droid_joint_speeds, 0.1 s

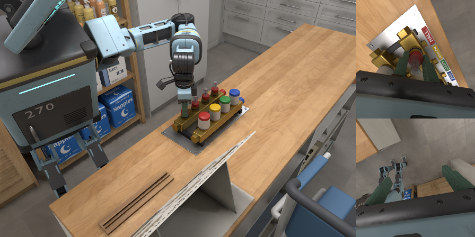R joints 40 133 6 116 -42 92 -157, 307 -394 345, 0 0 -100, 0 -100 0, 110. L joints 66 91 -41 133 -89 91 -84, 328 400 95, 0 0 -100, -81 59 0, 29. Torso joints 439. Base. Camera 989 -93 763, -62 43 -65, 59 80 -3

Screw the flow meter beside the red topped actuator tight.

[0.00, 0.00, 0.00, 0.00, 0.00, 0.00, 0.00, 0.00, -0.06, 0.00, 0.05, 0.00, 0.00, -0.01, -2.06, 1.00, 0.000, 0.000, 0.000, 0.00]
